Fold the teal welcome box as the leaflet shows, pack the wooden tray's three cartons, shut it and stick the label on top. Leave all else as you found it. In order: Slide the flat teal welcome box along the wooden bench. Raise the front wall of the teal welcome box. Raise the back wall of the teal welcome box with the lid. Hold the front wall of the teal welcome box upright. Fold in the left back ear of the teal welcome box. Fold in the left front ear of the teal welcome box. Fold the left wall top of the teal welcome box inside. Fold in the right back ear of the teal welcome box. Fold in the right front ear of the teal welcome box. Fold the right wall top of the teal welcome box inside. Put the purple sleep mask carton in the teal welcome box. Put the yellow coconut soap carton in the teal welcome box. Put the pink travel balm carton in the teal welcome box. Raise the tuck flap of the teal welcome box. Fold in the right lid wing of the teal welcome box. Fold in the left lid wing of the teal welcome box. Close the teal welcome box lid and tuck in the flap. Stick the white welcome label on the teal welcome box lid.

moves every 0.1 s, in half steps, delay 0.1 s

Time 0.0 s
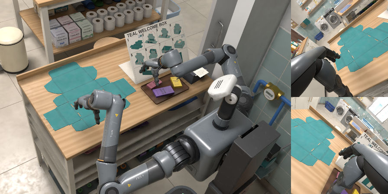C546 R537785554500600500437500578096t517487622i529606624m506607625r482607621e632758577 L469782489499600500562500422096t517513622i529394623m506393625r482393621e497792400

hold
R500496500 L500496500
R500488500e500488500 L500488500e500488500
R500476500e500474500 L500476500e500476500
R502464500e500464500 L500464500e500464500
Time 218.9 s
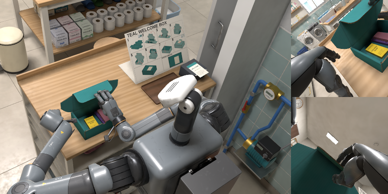C546 R476792517445530578475405519036t516522624i526575624m506575624r485572621e586776510 L431806485505600506532504405096t517513622i529394624m506393625r482393621e432748370

R499466504480500486500i500501500
R497466506478500487500t500497500i500500501m500501500r500503500
R493468511478500485500i500499501m500501500
R495470509480500486500t500497500i500500501m500502500r500502500
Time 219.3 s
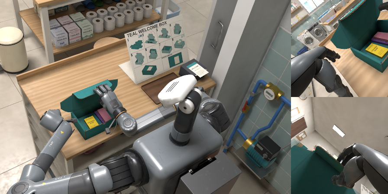C546 R475785518449548571465413534040t516520623i526577624m506575625r485575621e589773513 L431806485505600506532504405096t517513622i529394624m506393625r482393621e432748370

R514478496489500491500
R534488482t500497500i500502500m500503500r500503500e523492505
R545494476e531494502
R543494477e530498498
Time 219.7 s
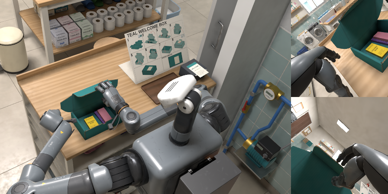C546 R478782517452556568460417540043t516517623i526577625m506577625r485576621e592770514 L431806485506600506532503405096t517513622i529394624m506393625r482393621e432748370

R528498484e518500498
hold
hold
hold
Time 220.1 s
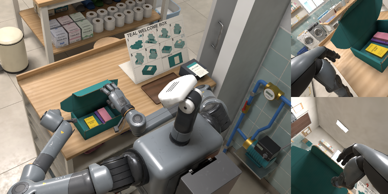C546 R484781513452556568461417540046t516516623i526578625m506578625r485578621e597770514 L431806485505600506532504405096t517513622i529394624m506393625r482393621e432748370

R516502514488492497500 L491484509504500485500t500497501i500502501m500503500r500503500
R534502528477482495500 L480466521510502471500t500493502i499507501m500508500r501508500
R543504535473478493500 L477458525512502466500t500489502i499511501m500512500r501511500
R540504533473478493500 L479462527512500466500t500495501i500504501m500503500r501506500
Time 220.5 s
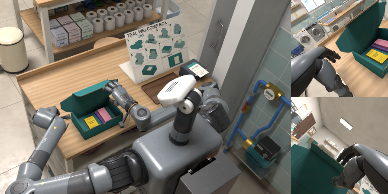C546 R487782516449562560456422544046t516516623i526578625m506578625r485578621e604766515 L429803487516598509532504405096t517511623i529397624m506396625r482397621e431746370

R538504534471480493500e580430498 L477466527512500466500t500483503i499511501m500505500r501507500
R538506532471480495500r500499500e575430491 L477470525514500464500t500497500i500504500m500504500r500503500
R538504532471482495500e569430486 L479474527514500464500t500493499i499509499m500510500r501508500
R538506534471482495500e560432483 L481478528512500464500t500497498i499507499m500512500r501511500
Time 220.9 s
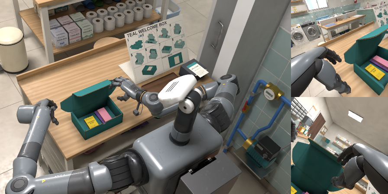C546 R496784523444576534444435552046t516516623i526578625m506578625r485578621e622752515 L425794494543588520533505406074t517497625i528409626m506405625r483406621e431746373

R538504534469482496500e550436480 L486480530512498464500t500494499i499509500m500512500r501512500
R539506536469484496500 L490486529512496464500t499490500i499512500m500512500r501512500
R539506536469484496500 L496496533510492469500t500489500i499511500m500512500r501512500
R537508536469486496500t501501500 L506508535507488471500t500490500i499512500m500512500r501511500
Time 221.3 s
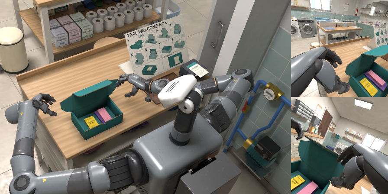C546 R505785530444583510436450558046t516516623i526578625m506578625r485578621e633739511 L423790500564572528536505407053t517490624i526421625m506420625r485421621e431752380

R526504549467488496500i500499500m500499500 L527514539501486478500t500491500i499506500m500505500r500505500
R514502565466488498500i500500501m500499500r500499500 L547520541498486486500t500490500i499506500m500505500r500505500
R505500570466490500500t500505500i500498500 L551522538499490494500t500494499i500506499m500503499
R498500567466492500500t500502500m500498500r500498500 L544518529500496498500t501482496i499514497m500509498e499500512
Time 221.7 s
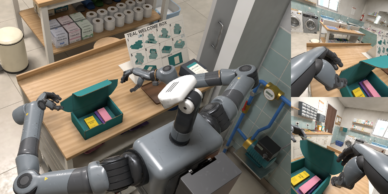C546 R509786538447584487429464561045t517516623i526578625m506578625r485577621e635731509 L428792508570562535544501410034t517480624i526429625m506428625r485429621e432757384

R493502561466492500500t500506499i500496499r500499500 L526510515t500498500i500501500m500502500
R491504556466494500500t500501500i500498500m500498500r500498500 Lt500492498i500503499m500502500
R486506548466496500500t500504500i500498500r500498500 Lt499506502i501493501m500498501
R483508540466498500500t501511498i500494499m500496499r500496500
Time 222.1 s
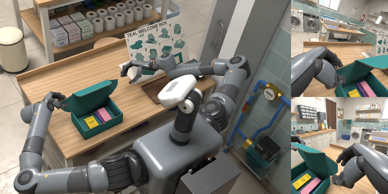C546 R508787552448576460426483564038t517521623i526574624m506576625r485575621e625725515 L434795512570562536545500411018t517469622i525437624m506433624r485431621e432757386

R477512527466502502500t500499500i500499500m500499500
R469516512470508502500t500509498i500494499m500496499r500496500
R456520489480514502500t499497501i500500501m500499500
R446522472488514501500t500500501i500497500m500496500r500496500
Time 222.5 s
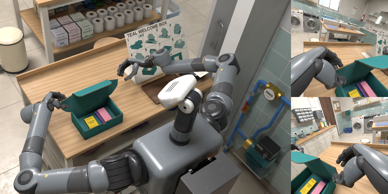C546 R502790557446564445428498569028t517527622i526570624m506572624r485571621e615727520 L434795512570562536545500411025t516474624i525432624m506433624r485431621e432757386

R449520464494510501500m500496501
R458516469t500503500i500497500m500499500
R478510483t501515496i499492498m500497499
R493504493t500502500i500500501m500499500
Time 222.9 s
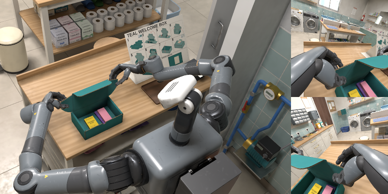C546 R493793551442561446432500573027t517526623i525568624m506569625r486568621e611731522 L434795512570562536545500411026t516474624i525432624m506433624r485431621e432757386

Rt500496501
Ri500504501
hold
hold
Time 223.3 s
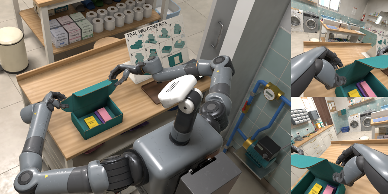C546 R492794550442561446432500573025t517527623i525568625m506568624r486568621e611732522 L434795512570562536545500411026t516474624i525432624m506433624r485431621e432757386

R502500504t500505500i500495500m500495500r500495500 L502494502t500493500i500504500m500505500r500505500
R505500505 L502490504
R504500503t500505500m500495500r500495500 Lm500505500r500506500
Rt500505500i500495500m500495500r500495500 Lt500494500i500504500m500505500r501506500
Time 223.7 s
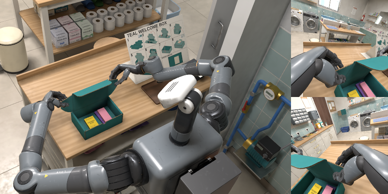C546 R492794550442561446432500573018t517530624i525564625m506564625r486564621e611732522 L434793512570561536545500411016t516469624i525435624m506437624r486435621e432757386

Ri500495500m500495500r500495500 Lt500495500i500504500m500505500r500506500
Rt500504500i500495500m500495500r500495500 L500498500t500495500i500504500m500505500r501506500
Rt500504500i500498500m500495500r500494500 Lt500495500i500504500m500505500r501506500
Rt500504500i500501500m500495500r500494500 Lt500495500i500504500m500505500r501506500
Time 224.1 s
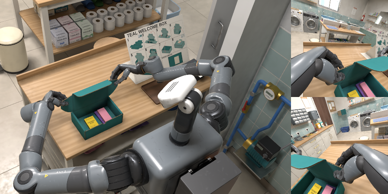C546 R492794551442561446432500573008t517535624i525559625m506559625r486558621e611732522 L434793512570561536545500411006t516463624i525439624m506442625r486442621e432757387

Rt500505500i500501500m500495500r501494500 Lt500495500i500504500m500505500r500505500
Rt500505500m500500499 Lt500499499i500504500m500500499
Rt500503500m500501500 Li500504500m500499499r500501499
Rt500503498i500497499m500498499r500498499 L502500498i500505500
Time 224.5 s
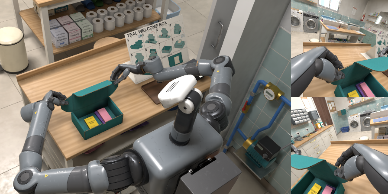C546 R492794551442561446432500573003t517539624i525560625m506556625r487553622e611732522 L434793512570562536545500411001t516462624i524444625m506445625r487447622e432757387

Rt500506497i500495498m500496499 Lt501493499i500501500m500503500r500502499
Ri500496499 Lt501489497i500502498r500501500
Lm500503499
Lm500503499r500501499
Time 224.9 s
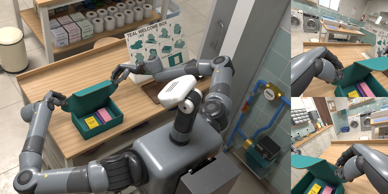C546 R492794550442561446432500573000t517539623i524557624m506555624r487552621e611732522 L434793512570561536545500411000t516461624i524444625m506445625r487447621e432757386

Lt501492498i500504499r500502499
R503500496500508500500i500498499 L501500496500492500500
R507500489500522500500 L505502491500478500500
R510502485498532502500 L506502485500468498500
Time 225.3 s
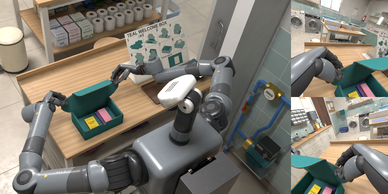C546 R492794550440561449435500576000t517539623i524557624m506555625r487552621e612732521 L434793512568562539549500413000t516460624i524444625m506445625r487447621e432756385

R510502485498534502500 L512502482500468498500
R508502487500534500500 L516502486502468498500e515536462
R506504487500534500500 L515500490502466498500e534582464
R504504485498536502500 L513500492503462496500e547602472
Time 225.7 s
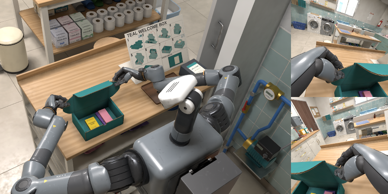C546 R494794548429561465456500590000t517539623i524556623m506555625r487553622e621741517 L437793510558561554568500427000t516461624i524445624m506445625r487446621e432755377

R504504485498538502500 L511500493504460498500
R504506483499536504500 L515500492504460498500
R504506479499536504500e501542488 L517500492504462498500i500501499
R503508473499536504500e493540491 L521500489503462496500
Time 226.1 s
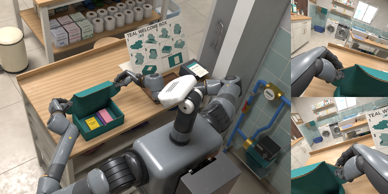C546 R495794545421559485481499598000t517539623i524556623m506555625r487554622e625752513 L439794508541559569585501448000t516461624i524445624m506445625r487445622e442775373

R498510470499536506500e486554488 L523502491505462495500
R496510470499536508500e480570482 L525504493508462497500
R494510468499536508500e471582475 L528504495508462497500
R490512467499534508500e460590469 L532504498508462497500
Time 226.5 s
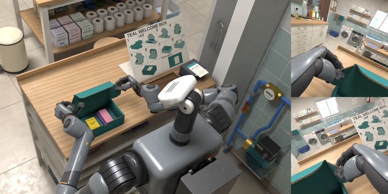C546 R496794541418556504504499600000t517539623i524556623m506555624r487553621e623762510 L442794506525557579595501470000t516461624i524445624m506445625r487446622e456790374

R481512464499534508500e447594462 L537504504508464497500
R477514462501528510500e444588456 L539506505510470497500
R479518462501518510500e460574453 L539508505512482497500m500505498
R485524464501508510500e480558450 L536514502512492499500
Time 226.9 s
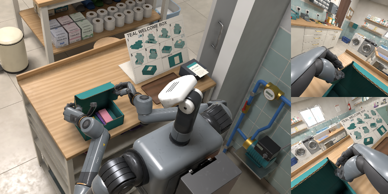C546 R494795535418550527531499595002t518539623i525559624m506556625r487551621e614780503 L449795506502551586600501497001t517460624i525441625m506443626r487448621e469800379

R494530465501500510500t499505499m500495498e499548446 L531520492512498499500
R500536468501496512500e513542442 L527524487514502498500
R502540469504494514500e519536441 L525530487514504498500
R505542471504494514500e519532441 L523534487514504498500
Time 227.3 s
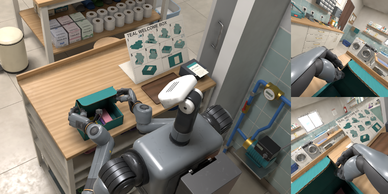C546 R495798530416544531535499594005t518538624i525561625m506558626r487551621e614791492 L453799503499544590600501501005t517461624i525438625m506440627r487449620e476803375

R505544475501494512500e517530441 L519536488514506496500
R506544481501494512500e517524441 L515536488512506497500
R506544487501494512500e517518445 L509536489510504499500
R507538491501494510500e515512456 L505532489508504499500e525500477
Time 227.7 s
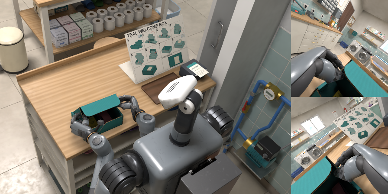C546 R498805526412534532534499594007t517537624i525560625m506559626r487551621e619797479 L456805498500533594600501500005t516462625i525439625m506440627r487449620e482803368

R503524496e509508477 L501522496e518502486
R498512498 Le507502495
L500504502500502498500
hold
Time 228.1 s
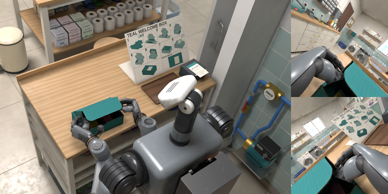C546 R500808525410530532533500594007t518535624i525559624m506558626r487551621e621799473 L456808497501530595600501499005t515463625i525441625m506442627r487448621e485803365

hold
Rt499508497i500497499 Lt502494499i500503500m500505498
Rt499507498i500497500 L500504504t500499500i500501500m500501500r500501500
Ri500498500 Lt500501500i500499500m500499500r500499500
Rt500506499m500494498 L500502504t500501500i500498500m500498500r500498500
Lt500501500i500497500m500497500r500497500
Lt500502500i500497500m500497500r500497500
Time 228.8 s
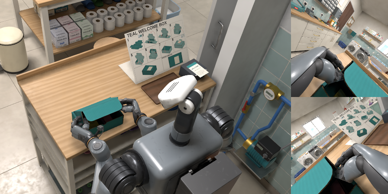C546 R500809525410530532533500594008t517534625i525559625m506558626r487551621e621799473 L456809497501530595600500498008t515465625i525439625m506440627r487447621e486803364

Lt501508499i501493499m500494499r499491500
Rm500495498 Li501490499m500494498r499491500
Li501493500m500496499r499491500
Lt501502499i500499500m500499499
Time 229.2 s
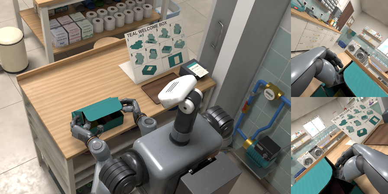C546 R500809525410530532533500594008t517534625i525559625m506557626r487551621e621799473 L457809497502530595600500498019t516470624i525433624m506435626r486440621e485803365

Li500503500
Li500505500
Lm500501500
hold
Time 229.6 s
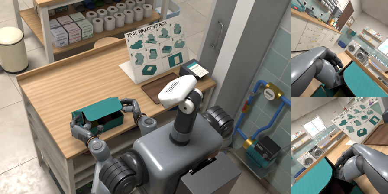C546 R500809525410530532533500594008t517534625i525559625m506557626r487551621e621799473 L456809497502530595600500498022t517472624i525433624m506434625r486435621e485803365

hold
L506496483i500499500m500499500r500499500e522500483
L512494464t500502500i500498500m500498500r500498500e540498465
L512494450498506500500e524486447
L504494447494514501500
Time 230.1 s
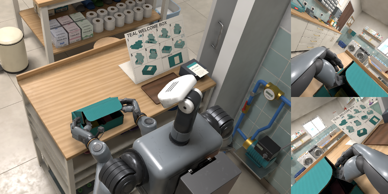C546 R500809525410530531533500594008t517534625i525559625m506557626r487551621e621798473 L458808494502531595600500498022t517472623i525434625m506434625r486434621e490803361

L490496455490524501500
L480496468488530501500
L475494477486530504500
L473490481484528504500
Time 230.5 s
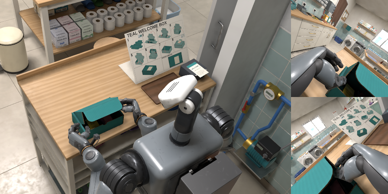C546 R500809525410530531533500594008t518534625i525559625m506557626r487551621e621798473 L457807484517537592598500482024t517474624i525433625m506433625r486433621e481795348

L474486485481526506500
L474484489479526511500e392402491
L473480493479524513500e402396502
L473478495480522515500e415394510
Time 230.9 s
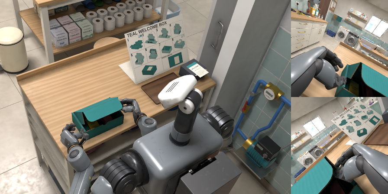C546 R500809525410530531533500594008t518534625i525559625m506557626r487551621e621798473 L453804480532549581593501463024t517474624i525433625m506433625r486433621e460778344

L476476499478520517500
L479472507478518519500t500502500i500497500m500497500r500497500
L486466518478518519500t500503500
L493462529478520519500t500502500i500498500
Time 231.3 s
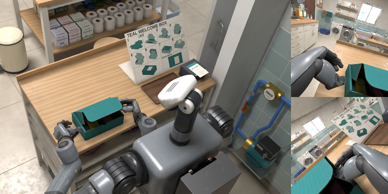C546 R500809525410530531533500594008t518534625i525559625m506557626r487551621e621798473 L448799480536565567586505449025t517474624i525432625m506433625r486432621e443755348

L498458534478522519500t500505500i500496500m500495500r500496500
L502458536478522521500t500502500i500498500m500498500r500498500
L508462535478520521500t500505500i500495500m500495500r500495500
L515464536478518521500m500497500
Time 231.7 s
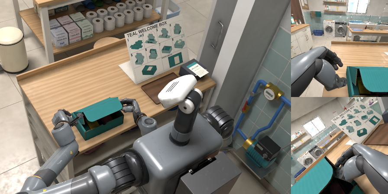C546 R500809525410530531533500594008t518534625i525559625m506557626r487551621e621798473 L447792485536577552577507437033t517478623i526429625m506428625r485429621e435740358

L521468538476516515500
L523474538471514510500
L523480536468514504500
L522484534466512500500
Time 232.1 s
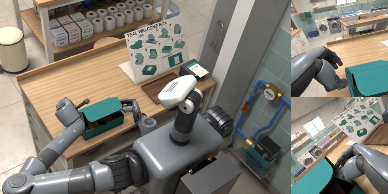C546 R500809525410530531533500594008t518534625i525559625m506557626r487551621e621798473 L450784493531590531567502426040t517481623i526425625m506425625r485425621e430737372

L522486532465510496500
L522486530467510494500
L524490529467510494500
L526492529467510496500
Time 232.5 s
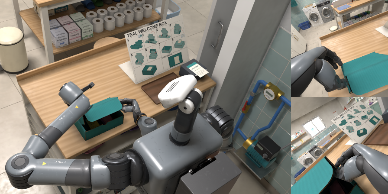C546 R500809525410530531533500594008t518534625i525559625m506557626r487551621e621798473 L455781499535593505561481423040t517481623i526425625m506425625r485424621e428736389

L530492531467512496500
L534494532468512498500
L545500537470514502500
L558506543473516507500e539490604
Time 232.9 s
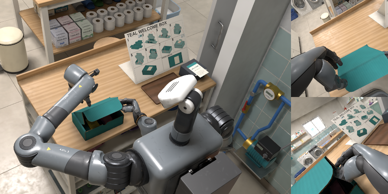C546 R500809525410530532533500594008t518534625i525559625m506557626r487551621e621798473 L462780504538590479553460425040t517481623i526425625m506425625r485424621e431736408

L570518548475518511500e549490605
L574526547481516512500
L548520530489510507500
L517506510
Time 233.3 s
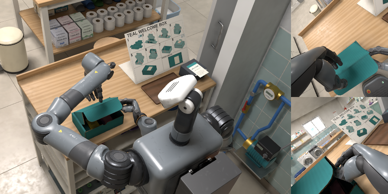C546 R500809525410530531533500594007t518534625i525559625m506557626r487551621e621799473 L476783513529586459547449428040t517481623i526425625m506425625r485424621e440734430

L498502498
hold
hold
hold
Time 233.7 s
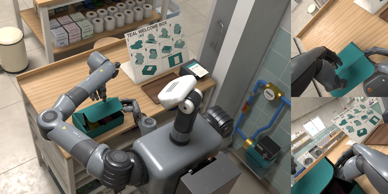C546 R500809525410531531533500594007t518535625i525559625m506557626r487551621e621799473 L477784514528586457546449428040t517481623i526425625m506425625r485424621e442735433

hold
L500500502
hold
hold
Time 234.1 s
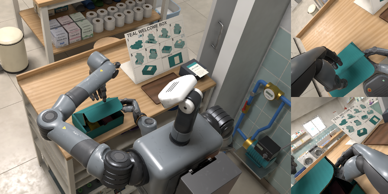C546 R500809525410530531533500595007t518535625i525559625m506557626r487551621e621799473 L478784515528586457546449428040t517481623i526425625m506425625r485424621e442735433

L500500502
hold
L502504498507498505500
L505512493518496512500
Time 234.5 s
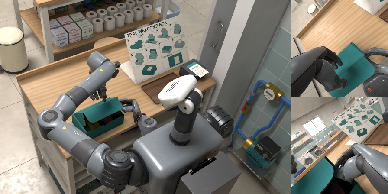C546 R500809525410530531533500595007t518535625i525559625m506557626r487551621e621799473 L478784515527586457547449428040t517481623i526425625m506425625r485424621e442735433

L509518489524496515500
L509520489526496517500
L509520489526494517500
L511520491528494517500
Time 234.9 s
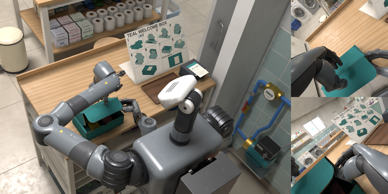C546 R500809525410530531533500595007t518535625i525559625m506557626r487551621e621799473 L479788513517595474554469422040t517481623i526425625m506425625r485424621e439736428

L509514493522496513500
L505508495
hold
L500500500500500500500
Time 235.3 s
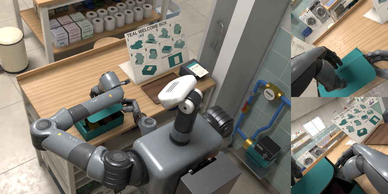C546 R500809525410530531533500595006t518535625i525559625m506557626r487551621e621799473 L480790512510598486558483421040t517481623i526425625m506425625r485424621e437738425

hold
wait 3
L498500500
hold
hold
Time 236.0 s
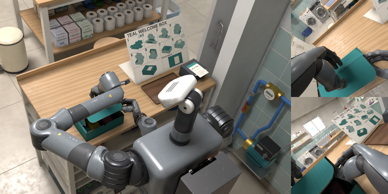C546 R500809525410530531533500595006t518535625i525559625m506557626r487551621e621799473 L480790512510598486558483421040t517481623i526425625m506425625r485424621e437738425

hold
Rt499502499i500499500m500498499
Rt500501500i500499500m500499500
Rt500499500i500501500m500501500r500501500
Rt500498500i500502500m500502500r500502500
Rt500498500i500503500m500503500r500503500
Rt500497500i500503500m500503500r500504500
Rt500493499i501508499m500508499r499512500
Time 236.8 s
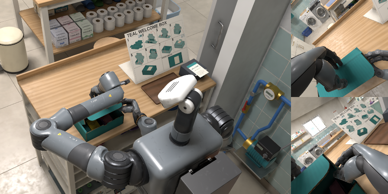C546 R499809525410531530532500595012t518533625i525562625m506559626r487553621e621798473 L480790512510598486558483421040t517481623i526425625m506425625r485424621e437738424

Rt500495499m500506499r499512500
Rt499497499i500504500m500504499
Ri500499501
Ri500497501
